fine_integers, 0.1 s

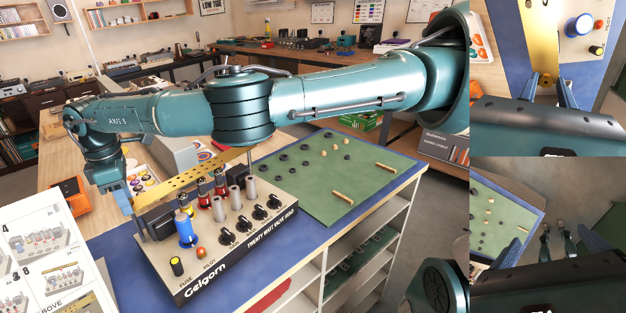R 480 -10 324, 0 0 -100, 0 -100 0, 110. L -23 804 187, 1 0 -100, -84 -55 0, 36. Base. Camera -387 437 542, 82 24 -52, 21 -97 -12
48048,-1041,32364,-31413,12,-2,11000,-2325,80397,18712,27619,-14966,95,3565,0,0,0

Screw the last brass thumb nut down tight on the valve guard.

48064,-1038,32383,-31414,13,0,11000,-2240,80357,18619,30403,-7950,99,3565,9,-7,0
